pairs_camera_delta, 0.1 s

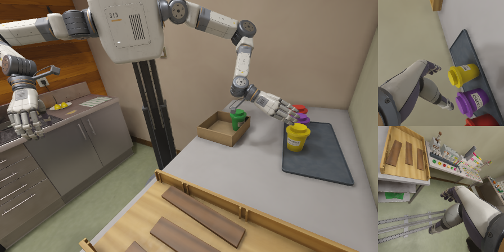R -501 8 590, 12 87 47, 38 40 -84, 91, tips 15 -6 125, 21 100 126, 4 99 126, -13 100 122, -28 99 105. L 398 -43 715, 90 32 31, -12 -49 86, 96, tips 15 11 124, 21 -103 125, 4 -104 125, -13 -104 122, -28 -103 103. Base. Camera 512, -13 -87 -48

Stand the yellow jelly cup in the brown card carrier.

R: position x=+0 y=+0 z=+0 grip=-1 thumb thumb_x=+0 thumb_y=+0 thumb_z=+0 middle middle_x=+0 middle_y=+0 middle_z=+0 ring ring_x=+0 ring_y=+0 ring_z=+0 little little_x=+0 little_y=+0 little_z=+0 | L: position x=+24 y=+29 z=-13 rotation rx=-0.5 ry=-0.3 rz=-0.5 thumb thumb_x=+0 thumb_y=+0 thumb_z=+0 index index_x=+0 index_y=-1 index_z=+0 middle middle_x=+0 middle_y=+0 middle_z=+0 ring ring_x=+0 ring_y=-1 ring_z=+0 little little_x=+0 little_y=+0 little_z=+1
